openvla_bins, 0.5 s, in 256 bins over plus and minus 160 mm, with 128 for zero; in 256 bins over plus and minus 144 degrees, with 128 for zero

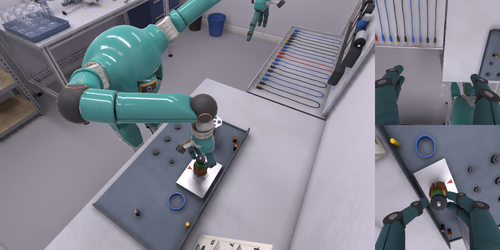R 45 113 695, 3 65 76, -58 -61 55, 34, tips 0 -26 145, 12 24 147, -12 25 147. L 296 -409 911, 2 65 76, -55 64 -54, 126, tips 0 75 145, 12 -74 147, -12 -74 147. Base. Camera 728, -2 -65 -76

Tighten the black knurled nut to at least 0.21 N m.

128 128 128 128 128 128 16 128 143 123 128 118 124 128 117 124 128 128 128 128 128 128 255 128 128 128 128 128 128 128 128 128 128 128 128
